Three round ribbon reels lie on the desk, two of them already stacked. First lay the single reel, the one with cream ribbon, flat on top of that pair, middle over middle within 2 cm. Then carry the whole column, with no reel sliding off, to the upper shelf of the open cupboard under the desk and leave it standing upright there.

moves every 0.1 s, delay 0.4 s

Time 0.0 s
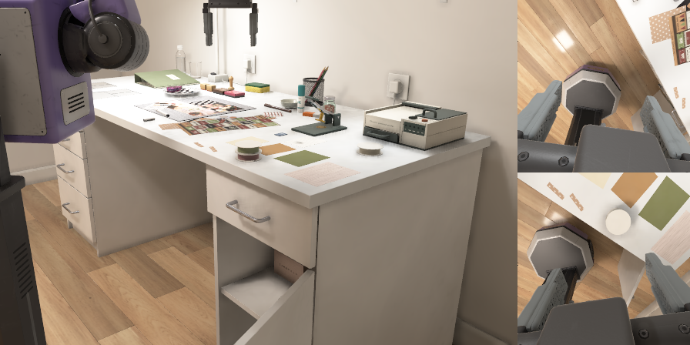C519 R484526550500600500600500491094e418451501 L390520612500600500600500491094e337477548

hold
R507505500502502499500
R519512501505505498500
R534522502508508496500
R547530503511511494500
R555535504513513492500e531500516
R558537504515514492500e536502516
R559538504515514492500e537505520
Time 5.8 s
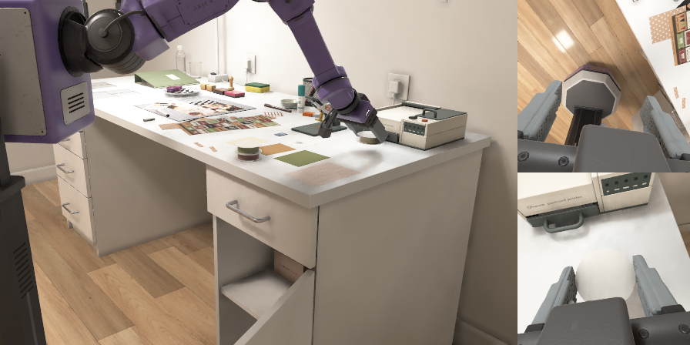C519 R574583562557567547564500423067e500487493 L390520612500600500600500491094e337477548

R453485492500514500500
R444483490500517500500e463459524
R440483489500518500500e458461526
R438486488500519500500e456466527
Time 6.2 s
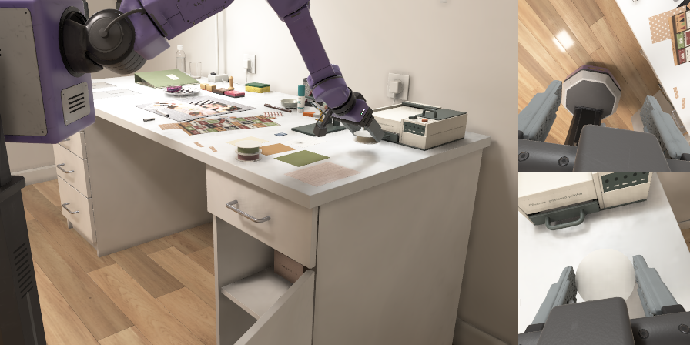C519 R569581561560567544559500419067e497482495 L390520612500600500600500491094e337477548

R438489488499519500500e455471527
R437493487499519500500
R436496487499519500500
R436499487499519500500
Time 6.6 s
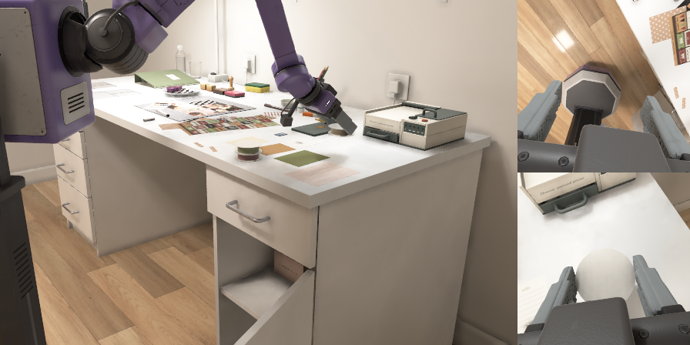C519 R550575558568566532542501409067e484469503 L390520612500600500600500491094e337477548

R436500488500519501500
R436501488500519501500
R435502488500518501500
R436502488499518500500
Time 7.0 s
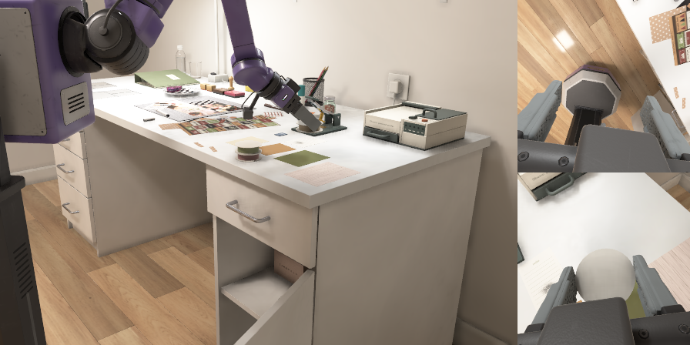C519 R528573554573566516521500402067e470462511 L390520612500600500600500491094e337477548

R440502489499517500500
R451502491500514500500
R463502493500511501500
R479501496
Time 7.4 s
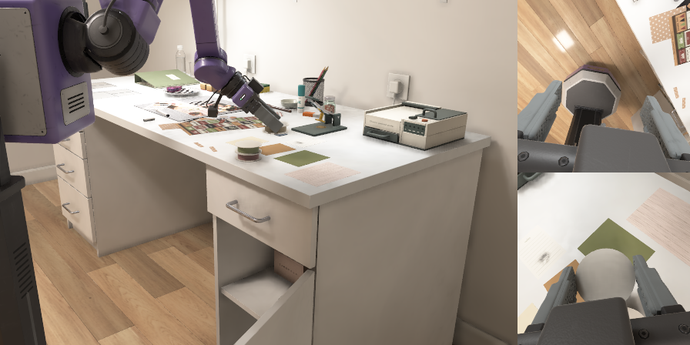C519 R507574550575567500500500400067e460460516 L390520612500600500600500491094e337477548

hold
hold
hold
R503505500
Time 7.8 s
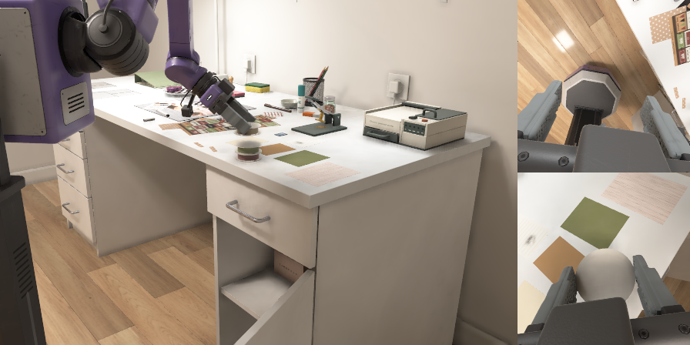C519 R493574547574567489486500401067e456460520 L390520612500600500600500491094e337477548

R506510499
R509515499
R508517499
R505515499
R502511499
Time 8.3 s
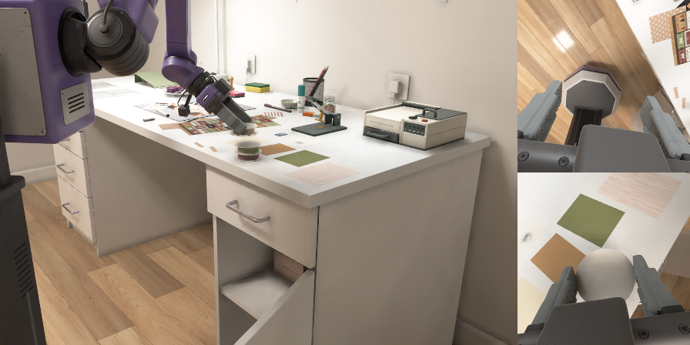C519 R493575547573567489485500401067e457461521 L390520612500600500600500491094e337477548

R500506500
hold
hold
hold
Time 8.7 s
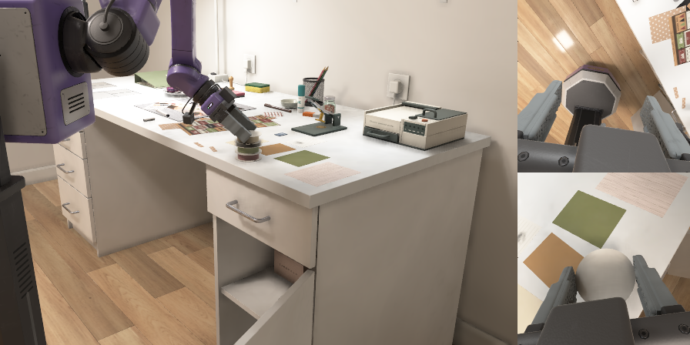C519 R495580547573567489485500401067e459465524 L390520612500600500600500491094e337477548

R500500500500500500527
hold
hold
hold
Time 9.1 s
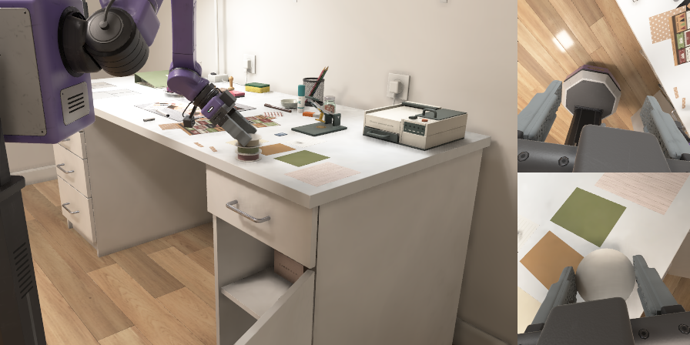C519 R495581547574567489485500401067e459465525 L390520612500600500600500491094e337477548

R500503500500500497500
R499509500499500492500
R498515500498500487500
R497519501497500484500
R497519501498500486500
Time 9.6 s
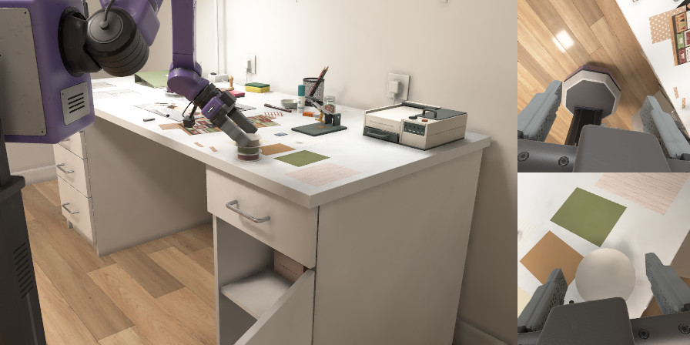C519 R496581547574567489485500401094e458465525 L390520612500600500600500491094e337477548

R497517501499500490500
R499512500
hold
hold
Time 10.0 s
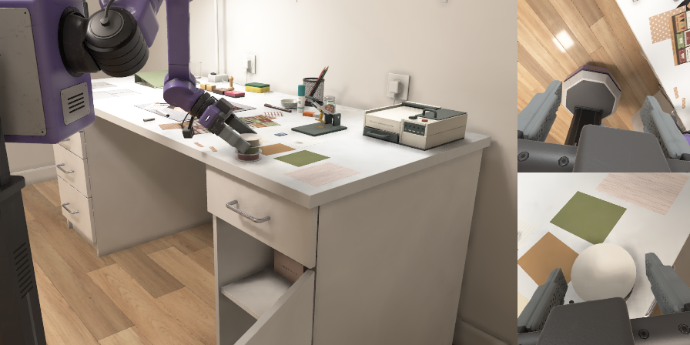C519 R495586547582555487485500401094e451475538 L390520612500600500600500491094e337477548

hold
R499500499500500500471
hold
hold
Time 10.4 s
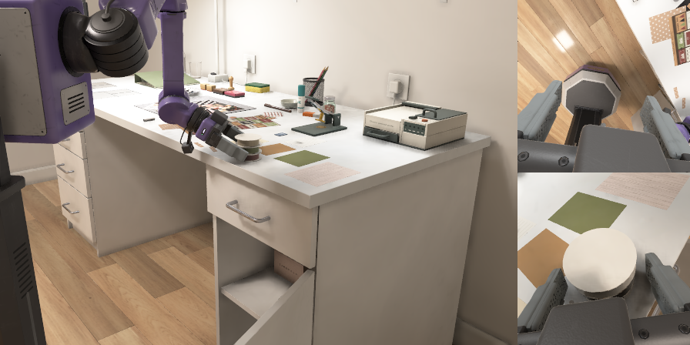C519 R495590547586550487485500401094e449480541 L390520612500600500600500491094e337477548

R500500500
R500499500
R500493500500500500497
R500487500
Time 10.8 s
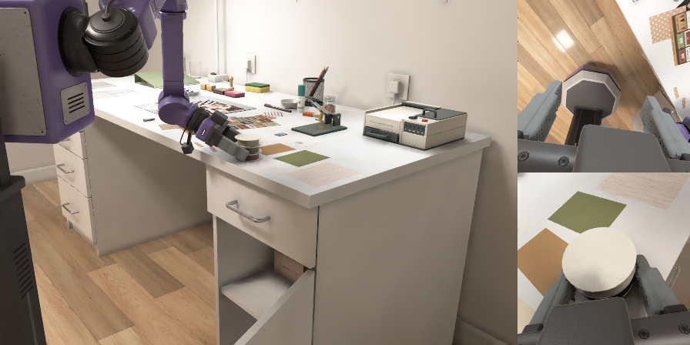C519 R494590547586550487485500401067e449480541 L390520612500600500600500491094e337477548

R500482500
R500483500
R500488500
hold
hold
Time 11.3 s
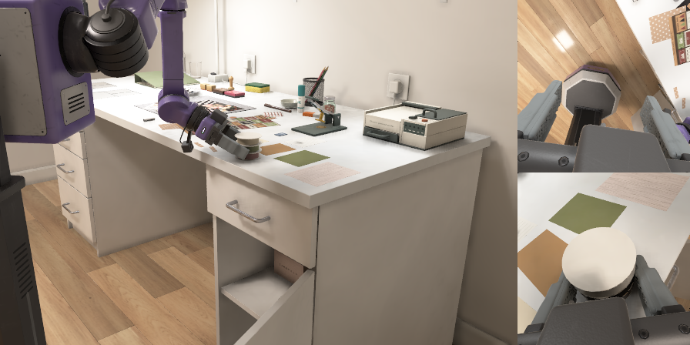C519 R494588547586550487485500401067e449477539 L390520612500600500600500491094e337477548

hold
hold
R491499496
R481499492
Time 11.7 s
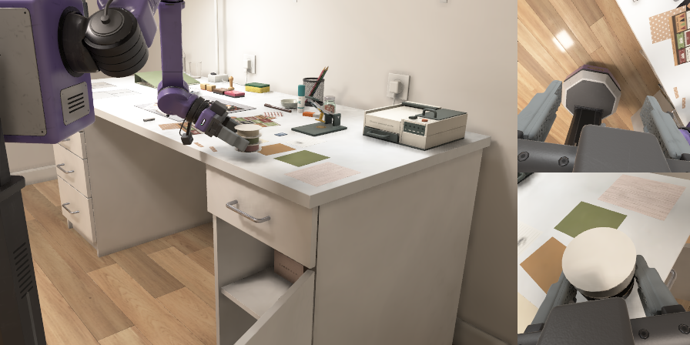C519 R495584547586550487485500401067e449474537 L390520612500600500600500491094e337477548

R466500487
R456500483
R448500479
R445501477
R446506475
